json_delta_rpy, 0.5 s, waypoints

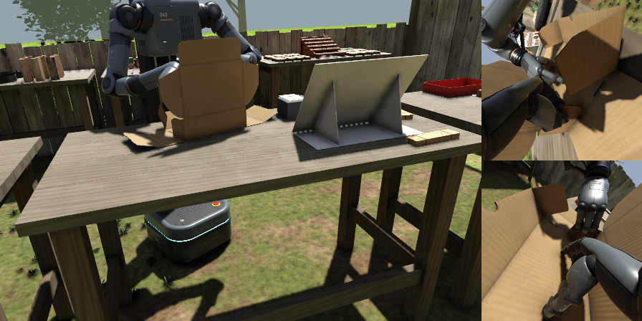R 483 -159 864, 0 1 -100, 30 95 1, 72, tips 16 -14 121, 29 105 123, 6 44 75, -13 40 67. L 524 -12 900, 50 -8 -86, 14 99 -1, 0, tips 17 -38 123, 24 -53 125, 6 -53 124, -13 -50 121. Base. Camera 1544 -858 1249, -70 59 -39, 66 75 -4

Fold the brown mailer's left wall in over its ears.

{"right": {"position": {"x": -1.0, "y": -3.7, "z": -7.6}, "rotation": {"roll": -1.5, "pitch": 0.8, "yaw": -0.3}, "grip": 0.61, "thumb": {"thumb_x": 2.0, "thumb_y": 6.7, "thumb_z": 1.5}, "index": {"index_x": -1.8, "index_y": -15.2, "index_z": 3.4}, "middle": {"middle_x": 0.0, "middle_y": -0.1, "middle_z": 0.0}, "ring": {"ring_x": 0.0, "ring_y": 0.0, "ring_z": 0.1}}, "left": {"position": {"x": 3.8, "y": 0.0, "z": -7.2}, "rotation": {"roll": 1.9, "pitch": 12.0, "yaw": 0.5}, "thumb": {"thumb_x": 5.9, "thumb_y": -26.3, "thumb_z": -11.1}, "index": {"index_x": -1.0, "index_y": 16.5, "index_z": -8.0}, "middle": {"middle_x": 0.0, "middle_y": 4.0, "middle_z": -2.0}, "ring": {"ring_x": 0.0, "ring_y": 3.7, "ring_z": -1.4}}}
